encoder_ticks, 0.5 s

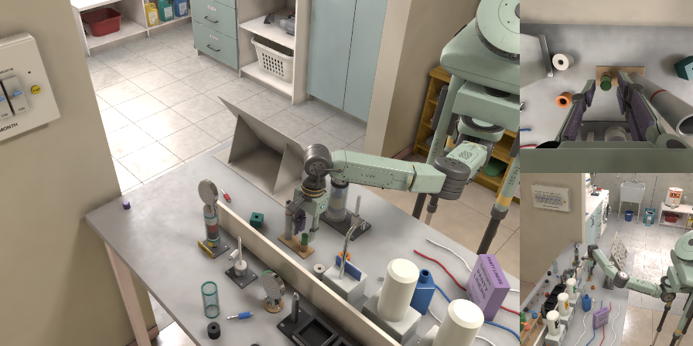R joints -8 107 87 63 81 96 -47, 819 -271 968, 10 -2 -99, -17 -99 0, 36. Torso joints 619. Base. Camera 1626 188 1944, -61 -47 -64, -60 80 -1
1962,3261,3040,2762,2965,3137,1518,36,619,0,0,2048

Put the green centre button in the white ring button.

1962,3261,3040,2762,2965,3137,1518,11,619,0,0,2048
